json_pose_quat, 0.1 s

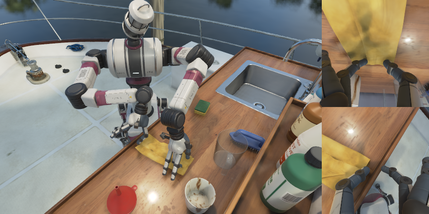R 622 -10 33, 41 -27 -87, -13 -96 24, 27, tips 0 -23 145, 23 102 129, 0 22 146, -23 103 129. L 740 213 24, 22 22 -95, -71 71 0, 37, tips 0 28 145, 23 -103 129, 0 -27 146, -23 -102 130. Camera 1166 85 762, -72 5 -69, 7 100 0
{"right": {"position": [0.622, -0.010, 0.033], "rotation": [0.133, 0.967, -0.036, 0.216], "gripper": 0.027, "thumb": [0.000, -0.023, 0.145], "index": [0.023, 0.102, 0.129], "middle": [0.000, 0.022, 0.146], "ring": [-0.023, 0.103, 0.129]}, "left": {"position": [0.740, 0.213, 0.024], "rotation": [0.144, -0.378, 0.912, 0.061], "gripper": 0.037, "thumb": [0.000, 0.028, 0.145], "index": [0.023, -0.103, 0.129], "middle": [0.000, -0.027, 0.146], "ring": [-0.023, -0.102, 0.130]}}

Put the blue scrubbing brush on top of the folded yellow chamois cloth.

{"right": {"position": [0.622, -0.010, 0.045], "rotation": [0.131, 0.967, -0.027, 0.217]}, "left": {"position": [0.740, 0.213, 0.036], "thumb": [0.000, 0.029, 0.145], "middle": [0.000, -0.026, 0.146]}}
